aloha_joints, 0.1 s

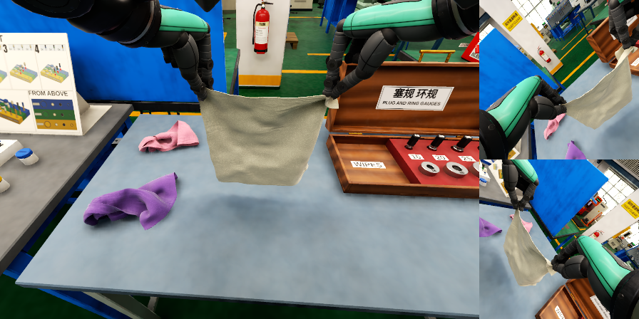R joints 104 66 -67 126 84 -65 30, 466 -117 296, 21 14 -97, 79 55 26, 0, tips 16 43 124, 24 49 125, 7 45 124, -10 43 56, -22 41 51. L joints 116 56 -80 129 69 -76 63, 469 89 291, 24 -9 -97, -93 24 -26, 0, tips 15 -38 126, 23 -49 125, 5 -44 123, -10 -43 56, -22 -42 51. Torso joints 229. Base. Head 4 36. Camera 149 6 444, 72 6 -70, 7 -100 -1
[2.029, 0.982, -1.394, 2.253, 1.206, -1.324, 1.095, 0.00, 0.015, -0.038, 0.126, 0.023, -0.049, 0.125, 0.005, -0.044, 0.123, -0.010, -0.043, 0.056, -0.022, -0.042, 0.051, 1.814, 1.145, -1.172, 2.198, 1.466, -1.141, 0.531, 0.00, 0.016, 0.043, 0.124, 0.024, 0.049, 0.125, 0.007, 0.045, 0.124, -0.010, 0.043, 0.056, -0.022, 0.041, 0.051, 0.229, 0.000, 0.000, 0.000, 0.071, 0.628]

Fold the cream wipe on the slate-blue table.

[2.039, 0.971, -1.395, 2.256, 1.198, -1.346, 1.099, 0.00, 0.017, -0.062, 0.117, 0.021, -0.042, 0.122, 0.005, -0.038, 0.120, -0.010, -0.043, 0.056, -0.021, -0.041, 0.052, 1.811, 1.147, -1.173, 2.207, 1.462, -1.139, 0.536, 0.00, 0.018, 0.064, 0.115, 0.020, 0.038, 0.120, 0.005, 0.038, 0.120, -0.010, 0.043, 0.056, -0.021, 0.041, 0.051, 0.229, 0.000, 0.000, 0.000, 0.070, 0.627]
